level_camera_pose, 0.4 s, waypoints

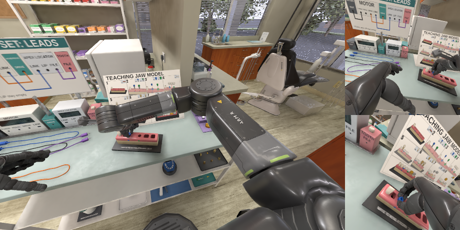R -205 439 357, -1 100 0, -2 0 100, 6, tips 15 37 124, 23 58 125, 5 58 125, -10 40 59, -21 40 53. L -369 342 146, 58 71 41, 58 0 -81, 96, tips 15 12 123, 21 -106 124, 4 -106 125, -13 -107 122, -28 -104 102. Base. Head -21 39. Camera 513, 1 66 75, 100 -2 0
R449610339499600500498500600006t500500500i500500500m500500500r500500500l500500500 L408585286558571541558500419096t500500500i500500500m500500500r500500500l500500500 B500500500 E500500

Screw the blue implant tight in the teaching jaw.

R449610340500600500574500567000t502519492i499492497m500491496r500501498l500501497 L408585287558571541558500419096
